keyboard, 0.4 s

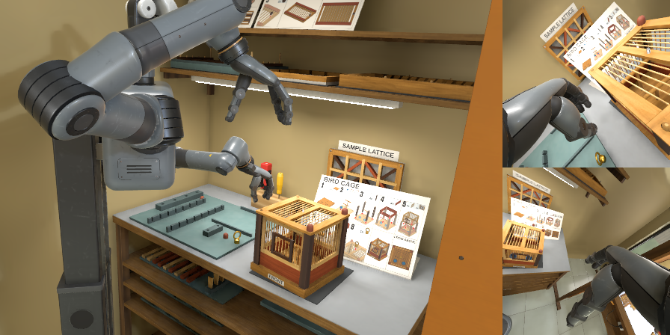R 21 147 876, 0 100 0, 98 0 21, 96, tips 17 -13 122, 29 106 123, 6 107 125, -18 107 121. L 65 525 1383, 4 100 3, -79 6 -61, 33, tips 17 -22 124, 26 -72 125, 6 -72 124, -13 -40 66. Camera 1588, 2 29 96, 100 -6 0

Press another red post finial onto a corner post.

L> a56 f56 w48 q1 j1 x1
